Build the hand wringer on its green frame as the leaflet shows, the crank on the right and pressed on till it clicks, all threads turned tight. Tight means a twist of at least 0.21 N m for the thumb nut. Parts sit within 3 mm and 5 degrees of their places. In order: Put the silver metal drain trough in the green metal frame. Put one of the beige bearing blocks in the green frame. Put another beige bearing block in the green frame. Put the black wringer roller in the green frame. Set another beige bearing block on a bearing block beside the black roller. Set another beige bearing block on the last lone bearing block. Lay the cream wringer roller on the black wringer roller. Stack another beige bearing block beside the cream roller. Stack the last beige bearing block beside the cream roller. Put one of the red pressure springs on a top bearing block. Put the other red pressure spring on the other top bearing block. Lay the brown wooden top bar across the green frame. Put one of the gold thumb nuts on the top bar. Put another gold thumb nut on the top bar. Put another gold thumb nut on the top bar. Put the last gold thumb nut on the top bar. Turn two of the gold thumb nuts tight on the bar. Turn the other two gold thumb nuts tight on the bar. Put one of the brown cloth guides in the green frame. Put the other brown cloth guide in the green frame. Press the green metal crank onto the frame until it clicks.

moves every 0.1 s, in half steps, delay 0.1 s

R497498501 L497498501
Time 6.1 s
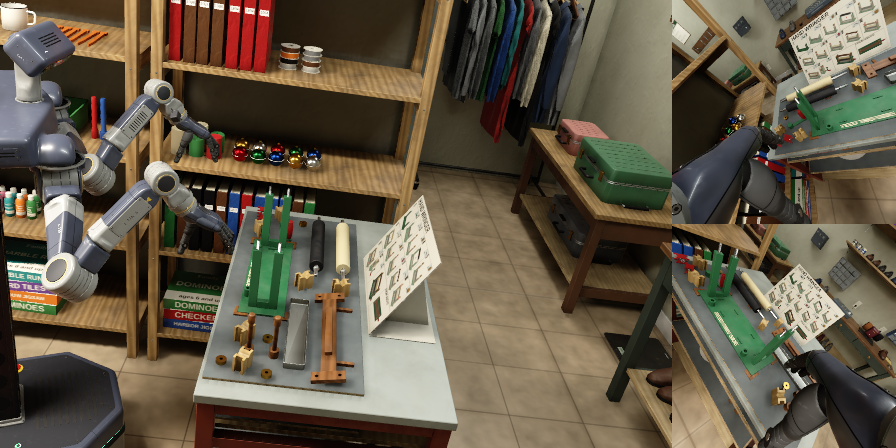C527 R443712615500600500591500541096t515488623i521606624m504606625r487607622l472604602e376711565 L417698722500600500409500459096t515512623i521394624m504394625r487393622l472396602e355697671

hold
Ri501500500r500489501l500498501
Ri502500500m501500500r500458494l502476507
Ri502500500m502500500r502437467l506446496
Rm502500500r503449447l507439468
Rr502476457l505461455
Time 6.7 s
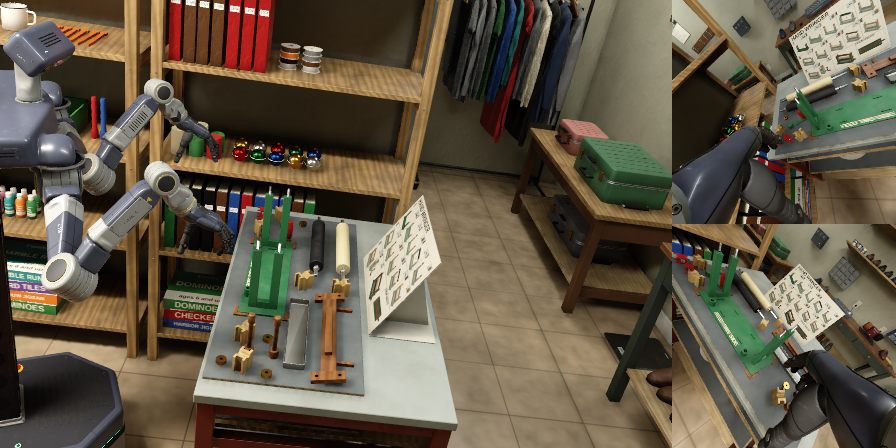C527 R443712615500600500591500541096t515488623i523605624m505606625r488550603l476563606e376711565 L417698722500600500409500459096t515512623i521394624m504394625r487393622l472396602e355697671

Rl501489465
Rr500500496l500501484
Rt500501500i501498501m500499500r500501495
R506504501500502500500t500509501i500488501m500491500l501500497
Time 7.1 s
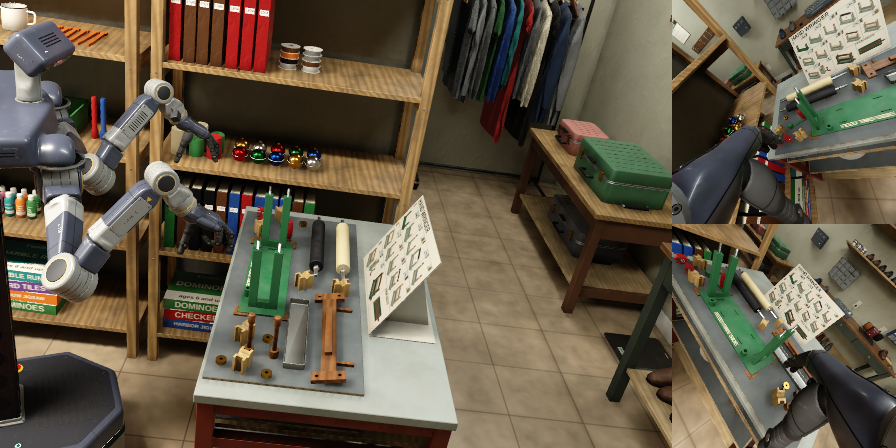C527 R443712615500600500591500541096t515488623i523606624m506606625r490539570l478539562e376711565 L417698722500600500409500459096t515512623i521394624m504394625r487393622l472396602e355697671

R522516500502504501500t500511501i500486501m500488500
R542528501504508502500t500513501i500489500m500488500
R560536501506512501500t500505500i500497499m500495500 L497500501
R573546501506514501500t500502500m500499500
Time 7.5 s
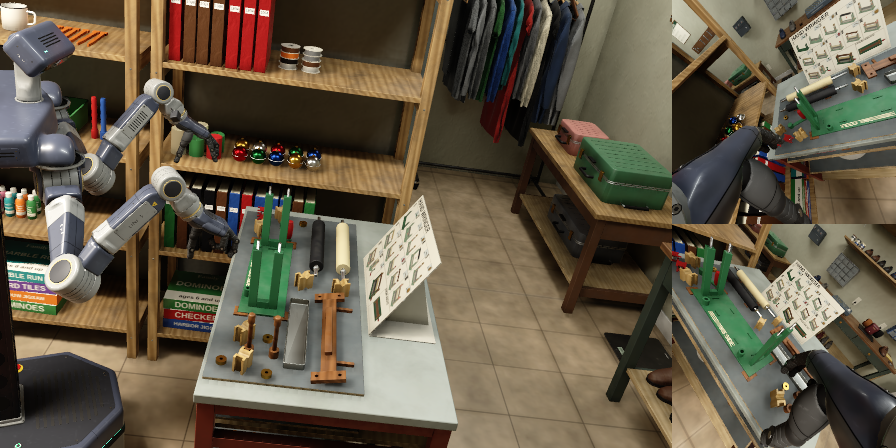C527 R450716615498600502593501536077t515501624i523591626m506594625r490540567l479539560e379714568 L417698722500600500409500459096t515512623i521394624m504394625r487393622l472396602e355697671

R585554500506516501500t500508500i500496500m500496500r500500499l500500499e529514523
R592558499508518502500t500502500i500499500m500497500e532512525
R592560499509520500500t500507501i500497501m500497500e537512530
R594560500509520500500t500498500i500502500e539510533
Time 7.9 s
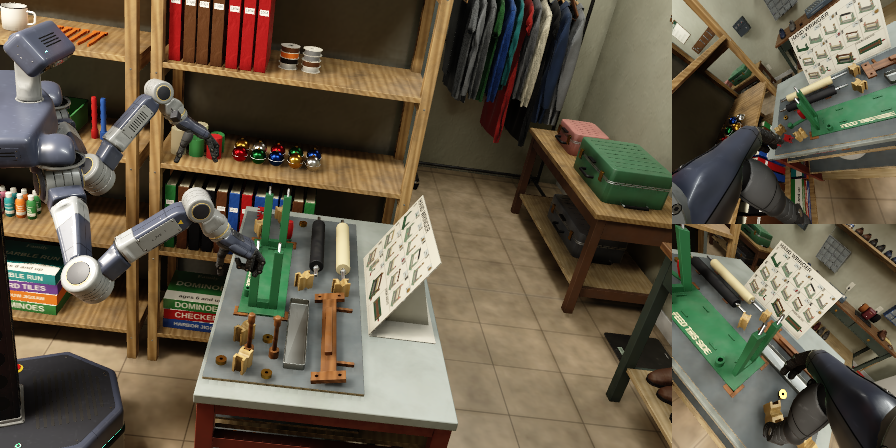C527 R473731615497599510597501522070t515505625i523589625m506590625r490540566l479539559e387717574 L417698722500600500409500459096t515512623i521394624m504394625r487393622l472396602e355698671

R594560500509518500500e542506537
R592558499508518497500e543502539
R589556500508518497500
R581550498507518499500
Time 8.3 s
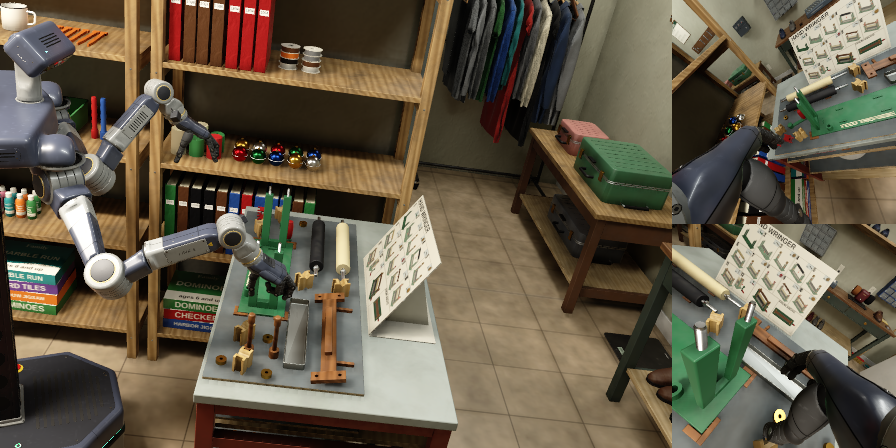C527 R491743615497599516599501511072t515504624i523591625m506590625r490540566l479539559e397717583 L417698722500600500409500459096t515512623i521394624m504394625r487393622l472396602e355697671

R570542499505516498500
R551532501504512496500
R536520500504508497500
R521508499
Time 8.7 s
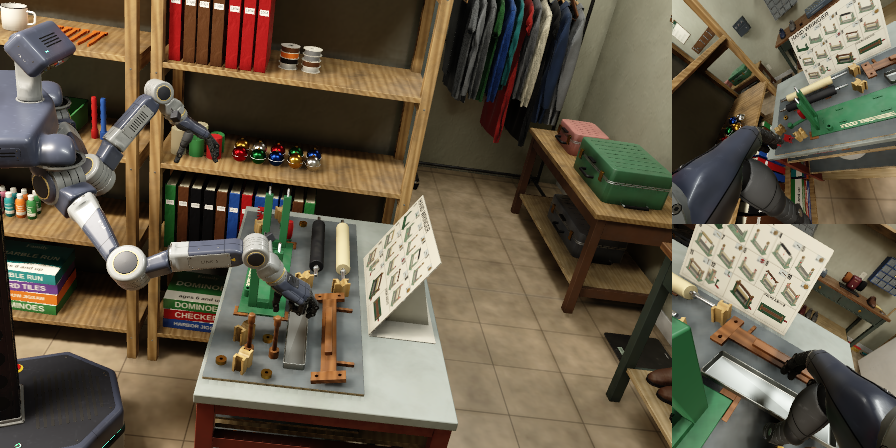C527 R505752615499598520600501501072t515504624i523591625m506590625r490540566l479539559e404715591 L417698722500600500409500459096t515512623i521394624m504394625r487393622l472396602e355697671

R506500501
hold
hold
hold
hold
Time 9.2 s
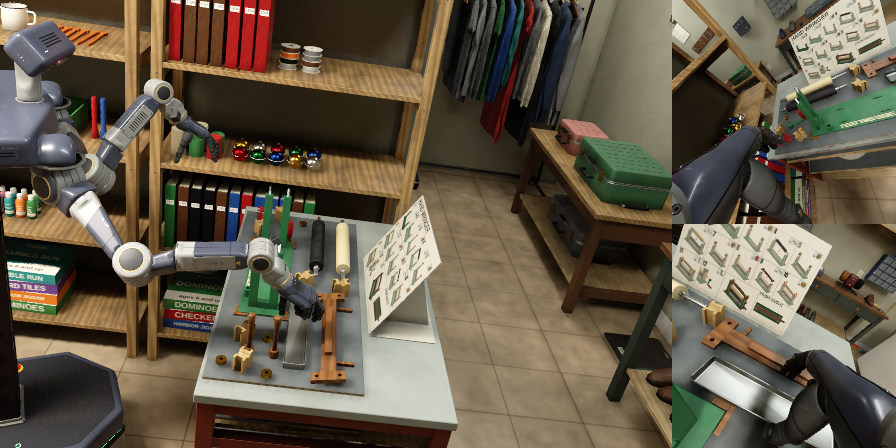C527 R508753614500598521600500500072t515504624i523591625m506590625r490540566l479539559e405715592 L417698722500600500409500459096t515512623i521394624m504394625r487393622l472396602e355697671

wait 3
R495496502
R494494504
hold
R497498501
hold
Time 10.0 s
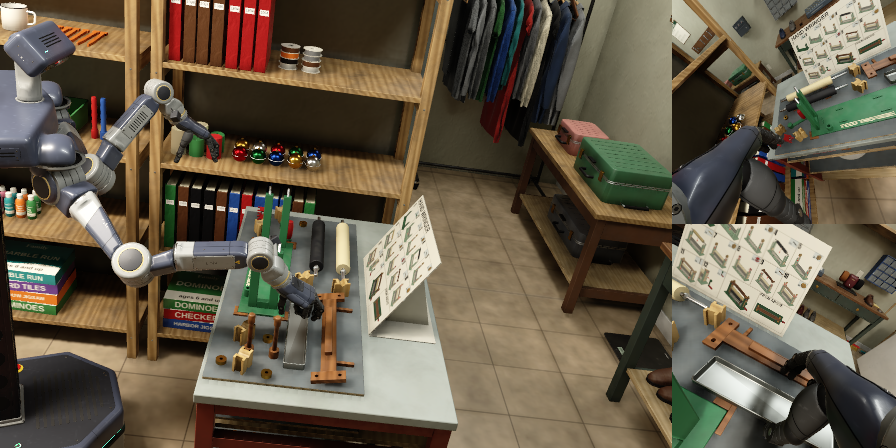C527 R507753615500598521600501500072t515504624i523591625m506590625r490540566l479539559e405715591 L417698722500600500409500459096t515512623i521394624m504394625r487393622l472396602e355697671

hold
R498508499501502498500
R499522497
R499536497
R500544500
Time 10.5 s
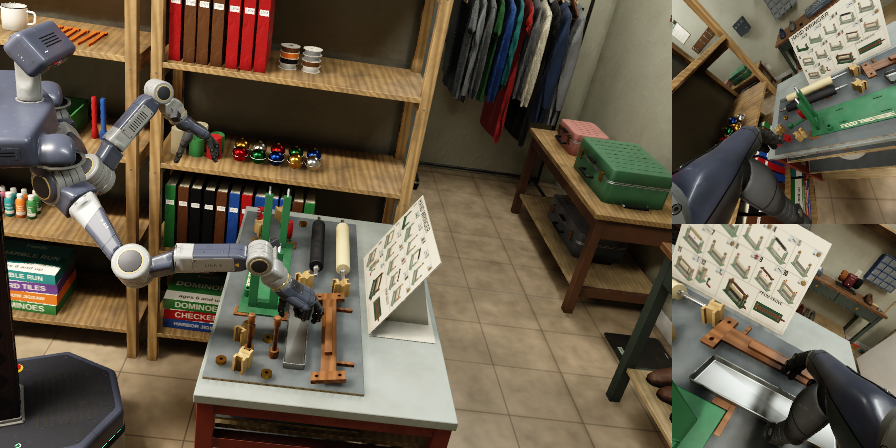C527 R508757614500598521600500499072t515504624i523591625m506590625r490540566l479539559e404717592 L417698722500600500409500459096t515512623i521394624m504394625r487393622l472396602e355697671

R498542504
R496532503t500501500i500499500m500499500
R496516500t500509500i500490500m500491500
R496506500t500512500i500487500m500488500
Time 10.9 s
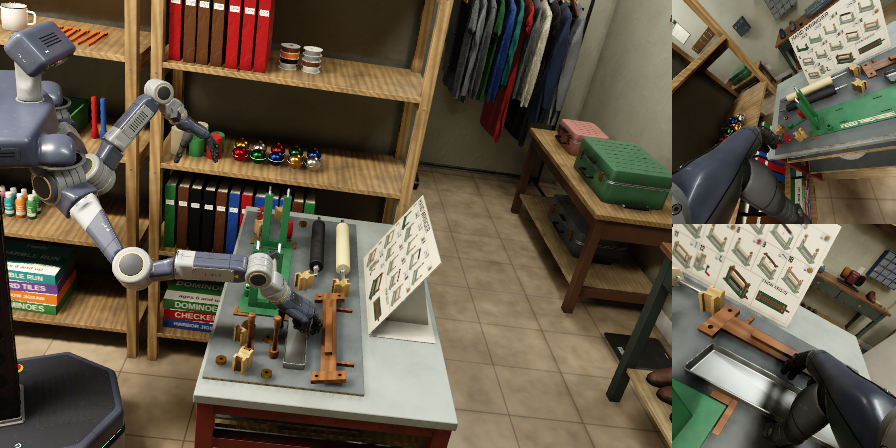C527 R508765614500598521600500499071t515504624i523590625m506589625r490540566l479539559e404720594 L417698722500600500409500459096t515512623i521394624m504394625r487393622l472396602e355697671

Rt500511500i500488500m500488500
Rt500510500i500501500m500501500
Rt500503500i500498500m500498499
Rt501512498i500493499m500493498r500501498l500501498
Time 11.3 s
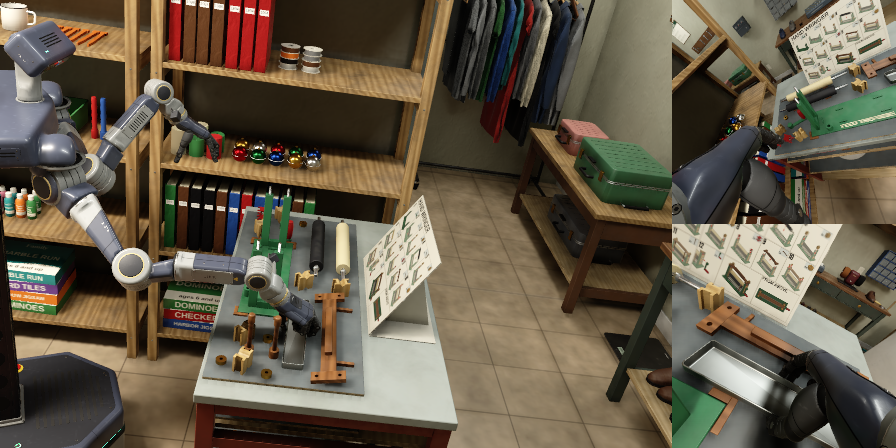C527 R508766614500598521600500499054t515514625i524582625m506582626r490540566l479539559e404720594 L417698722500600500409500459096t515512623i521394624m504394625r487393622l472396602e355697671

Rt501519497i499487499m500487497r500500497l501500497
Rt501520496r500500497l501501497
R497482501t501522496i499485498m500486497r500500497l501501498e503490495
R497460501i499486498r500500497l500500498e503482490
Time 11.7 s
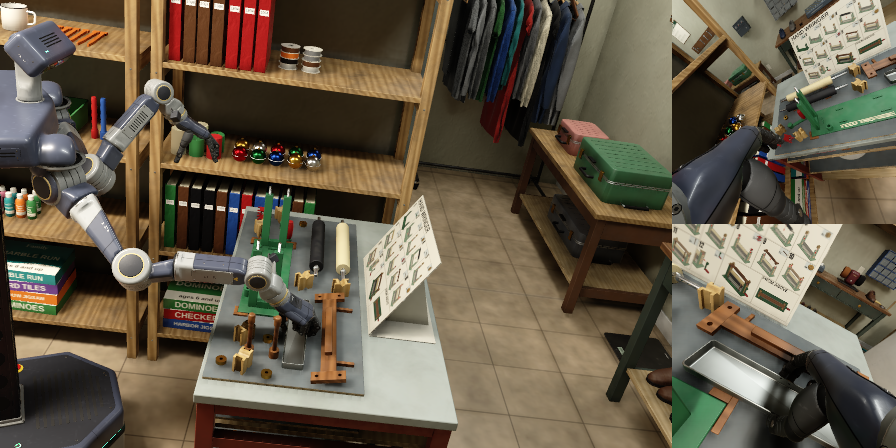C527 R508764614500598521600500499051t515515624i524580625m506580625r490540562l479540556e404719593 L417698722500600500409500459096t515512623i521394624m504394625r487393622l472396602e355698671

R496442500r500500497l500500498e505478489
R497430501t502523496r500500497l500500498e506474492
R497416501e512464490
R497402501r500501498l500501498e513456488
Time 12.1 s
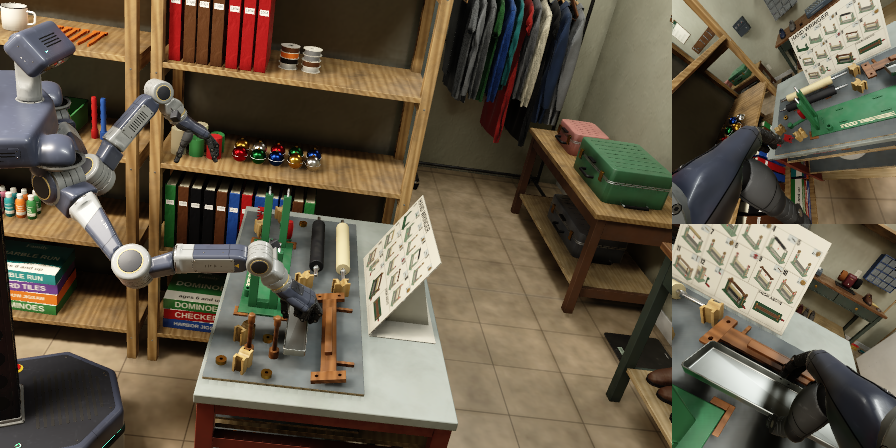C527 R508750614501598521600500499051t515514625i524580625m506580625r490540559l479540553e405713590 L417698722500600500409500459096t515512623i521394624m504394625r487393622l472396602e355697671

R495390502e516448490
R495376502
R492372512r500501498l500501499
R487376531
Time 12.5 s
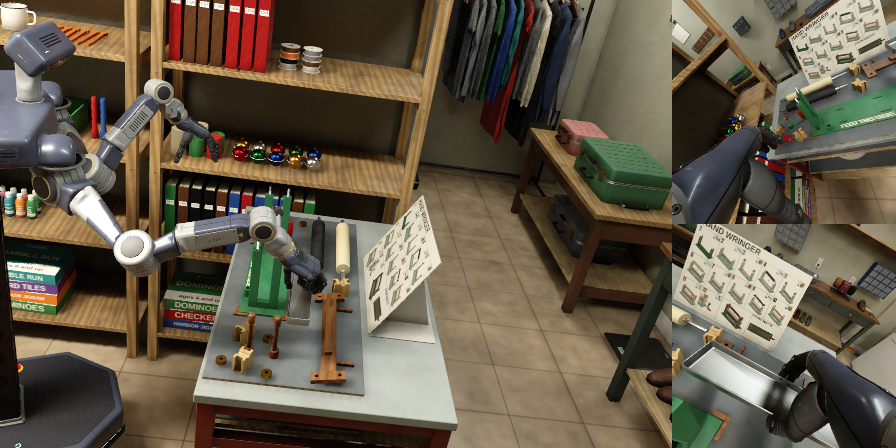C527 R507724615501598521600500499051t515514625i524580625m506580625r490541557l478541552e409701589 L417698722500600500409500459096t515512623i521394624m504394625r487393622l472396602e355697671

R477392555
R468412578r499502499l500500499e514458512
R462434597e511470514
R457454608e515482523
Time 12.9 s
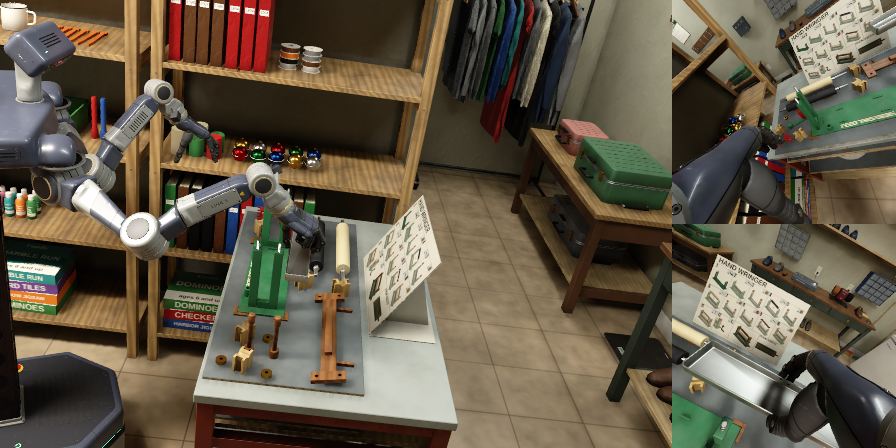C527 R501704631501598521600499499051t515514625i524580625m506580625r490543556l478542551e412692591 L417698722500600500409500459096t515512623i521394624m504394625r487393622l472396602e355697671

R455468616e521490535
R455472616e520490539
R455474616e522484545
R452478617e522480549
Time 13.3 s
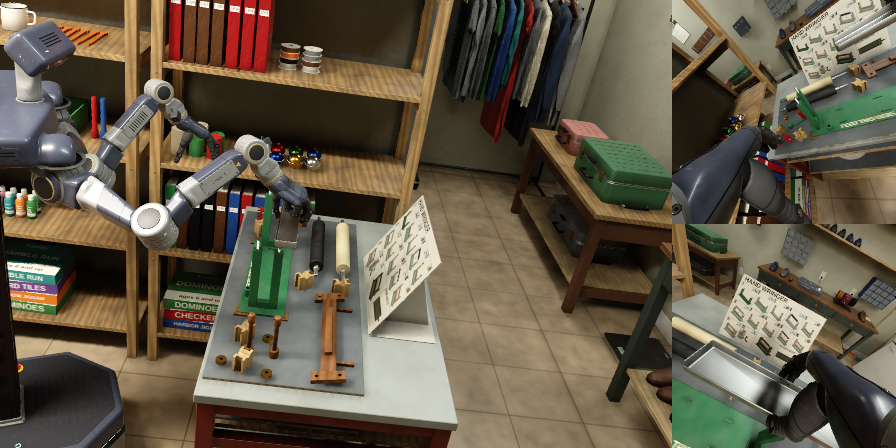C527 R490698660501598521600500499051t515514625i524580625m506580625r489543556l478542551e416689599 L417698722500600500409500459096t515512623i521394624m504394625r487393622l472396602e355697671

R456496610
R461520599
R469554579
R478584556e499548515
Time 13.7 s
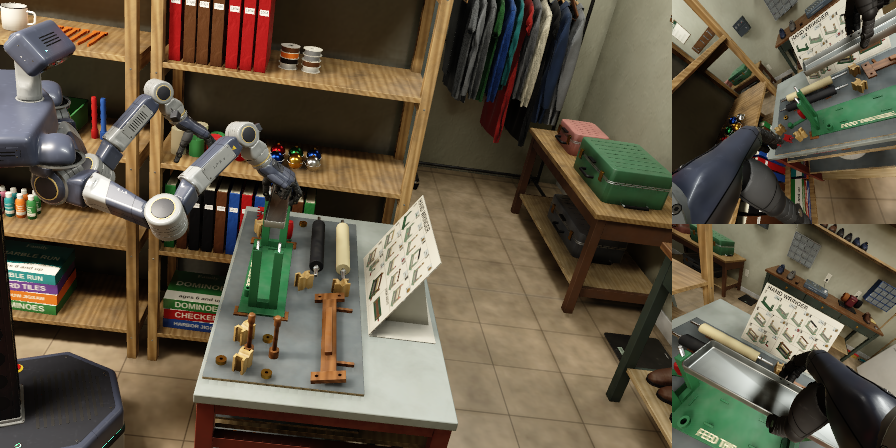C527 R484703679501598521600500499051t515514625i524580625m506580625r489543556l478542551e420691609 L417698722500600500409500459096t515512623i521394624m504394625r487393622l472396602e355697671

R487606531e491562500
R494616513e486566493
R496620503e479568487
R497620501e476568490
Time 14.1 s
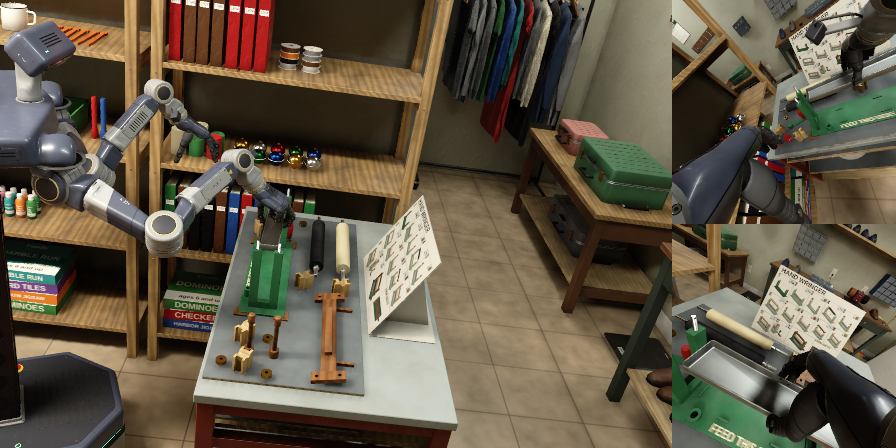C527 R482729683500598521600500499051t515514625i524580625m506580625r489543556l478542551e417705608 L417698722500600500409500459096t515512623i521394624m504394625r487393622l472396602e355697671

R497610501e478558495
R496592503e480546499
R497570501e484536501
R498552499e488526501
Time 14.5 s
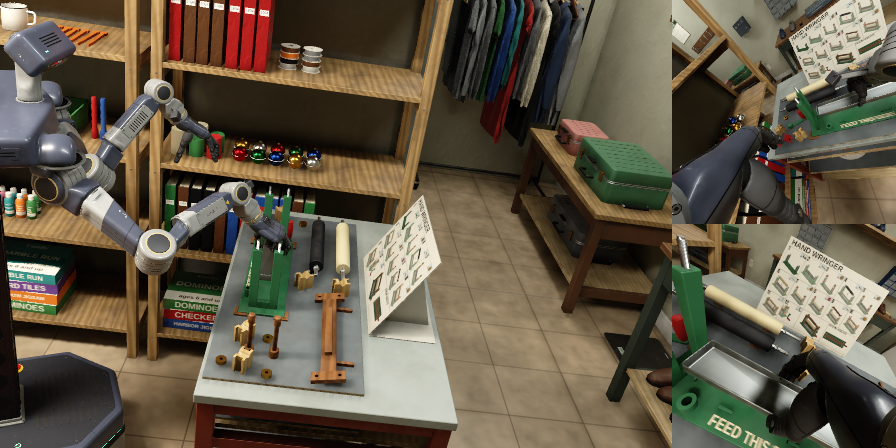C527 R482752683500598521600500499051t515514625i524580625m506580625r489543556l478542551e412716608 L417698722500600500409500459096t515512623i521394624m504394625r487393622l472396602e355697671

R498540499e492518503
R497534501e492516503
R497522501
R497506501
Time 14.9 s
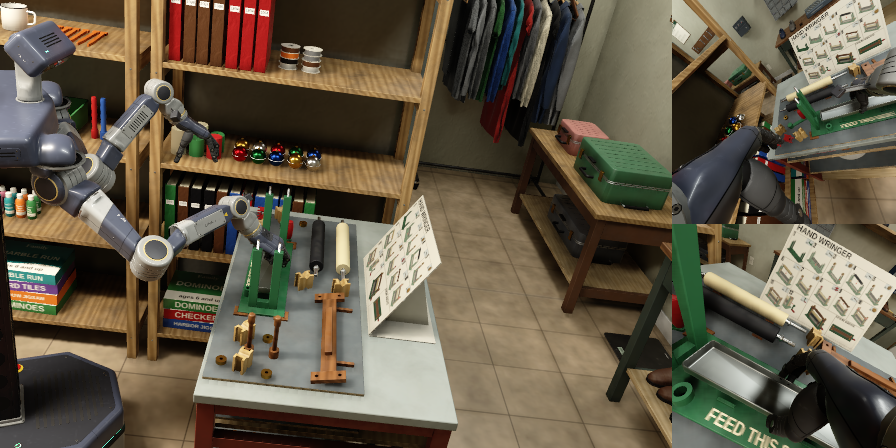C527 R482759683500598521600500499051t515514625i524580625m506580625r489543556l478542551e410720608 L417698722500600500409500459096t515512623i521394624m504394625r487393622l472396602e355697671

R497498501
hold
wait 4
R497498501502500501500i499488499m499488498
R497500501504498502500
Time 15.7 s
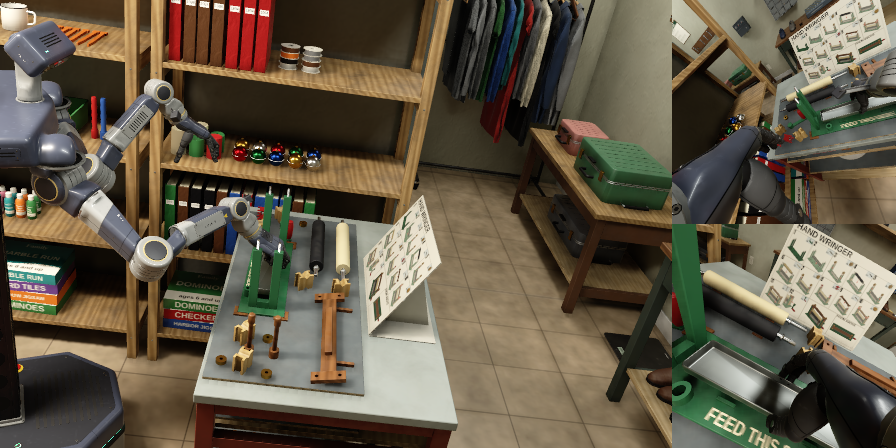C527 R482759683500598522600500499051t515514625i524580625m506580625r489543556l478542551e410720608 L417698722500600500409500459096t515512623i521394624m504394625r487393622l472396602e355697671

R499502502504498502500
R498504504504500502500
R496506503
R496506498
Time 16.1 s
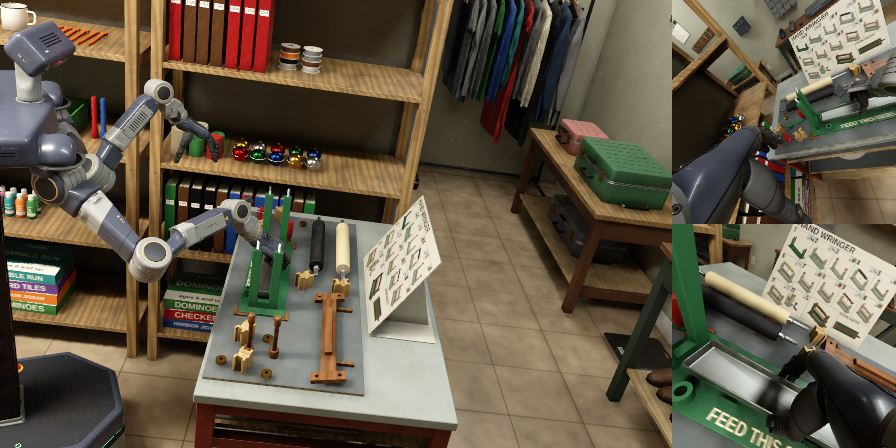C527 R482761684498597524600502500051t515514625i524580626m506580626r489543556l478542551e410721608 L417698722500600500409500459096t515512623i521394624m504394625r487393622l472396602e355697671

R498504495
R498502495
hold
hold
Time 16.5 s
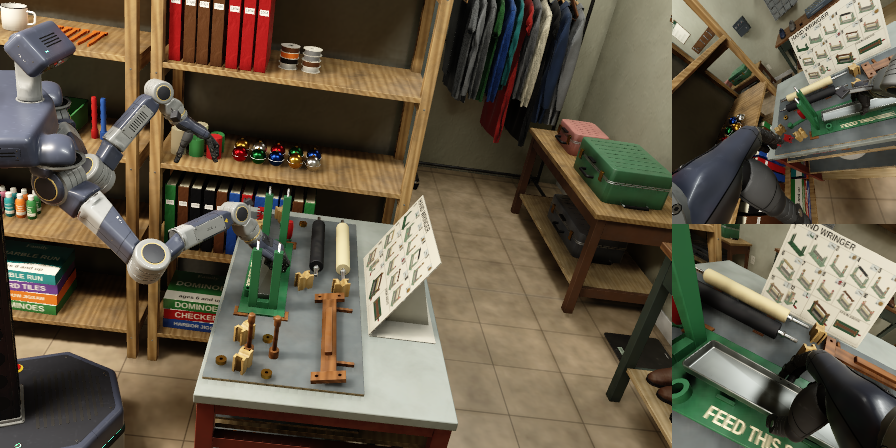C527 R482762683498597524600502500051t515514625i524580626m506580626r489543556l478542551e409721607 L417698722500600500409500459096t515512623i521394624m504394625r487393622l472396602e355697671

hold
R496500500497500501500
R496502500495500502500
R497504501495500502500
R497506501496500500500t501518497i499490499m500491498
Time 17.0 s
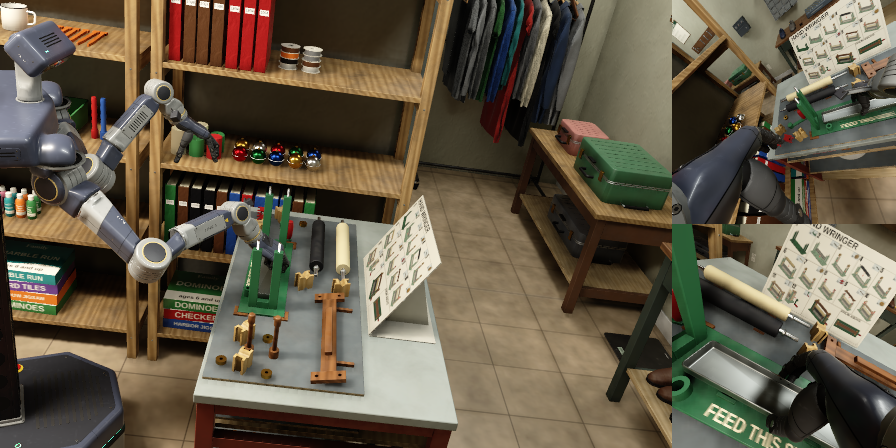C527 R482762683497598521600503500051t515514625i524580626m506580626r489543556l478542551e410721608 L417698722500600500409500459096t515512623i521394624m504394625r487393622l472396602e355697671

Rt500506500i500497500m500497500
Rt500499500i500501500m500501500
Rt500498500i500502500m500502500
R497502501t500497500i500503500m500503500
